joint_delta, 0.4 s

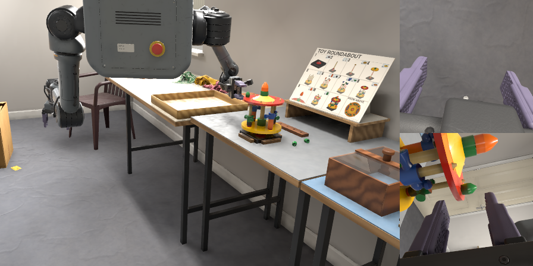R joints 98 -5 147 82 33 105 89, 309 -411 977, -99 -16 0, 0 2 100, 46. L joints 7 4 23 93 4 -87 -28, 479 453 754, 21 11 -97, 1 -99 -11, 94. Torso joints 409. Base. Camera -1202 -105 1300, 94 -8 -32, -7 -100 4

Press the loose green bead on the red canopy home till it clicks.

R492458445577541425480500 B500500500
